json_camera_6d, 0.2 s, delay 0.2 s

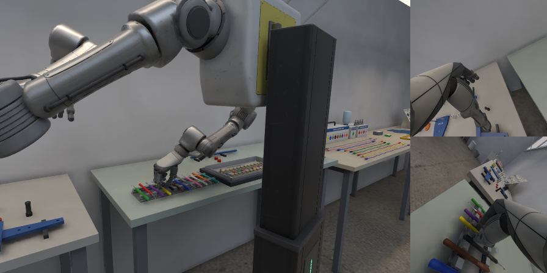R -165 203 997, -19 92 34, -81 5 -58, 0, tips 17 40 134, 17 62 136, 6 48 75, -11 44 66. L -440 -66 788, -1 98 18, 77 13 -63, 104, tips 9 10 133, 25 -112 135, 6 -113 135, -11 -113 131. Base. Camera 1261, 2 -98 -18
{"right": {"position": [-0.165, 0.203, 0.997], "rotation": [0.551, 0.391, -0.737, -0.812, 0.049, -0.581], "gripper": 0.000, "thumb": [0.017, 0.040, 0.134], "index": [0.017, 0.062, 0.136], "middle": [0.006, 0.048, 0.075], "ring": [-0.011, 0.044, 0.066]}, "left": {"position": [-0.440, -0.066, 0.788], "rotation": [0.643, -0.132, 0.754, 0.766, 0.128, -0.630], "gripper": 0.104, "thumb": [0.009, 0.010, 0.133], "index": [0.025, -0.112, 0.135], "middle": [0.006, -0.113, 0.135], "ring": [-0.011, -0.113, 0.131]}, "base": [0.000, 0.000, 0.000]}

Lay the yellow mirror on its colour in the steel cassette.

{"right": {"position": [-0.162, 0.184, 0.994], "rotation": [0.551, 0.391, -0.738, -0.813, 0.049, -0.581], "gripper": 0.000, "thumb": [0.017, 0.046, 0.133], "index": [0.018, 0.055, 0.134], "middle": [0.007, 0.048, 0.073], "ring": [-0.011, 0.045, 0.065]}, "left": {"position": [-0.440, -0.066, 0.788], "rotation": [0.643, -0.132, 0.754, 0.766, 0.129, -0.630], "gripper": 0.104, "thumb": [0.009, 0.010, 0.133], "index": [0.025, -0.112, 0.135], "middle": [0.006, -0.113, 0.135], "ring": [-0.011, -0.113, 0.131]}, "base": [0.000, 0.000, 0.000]}
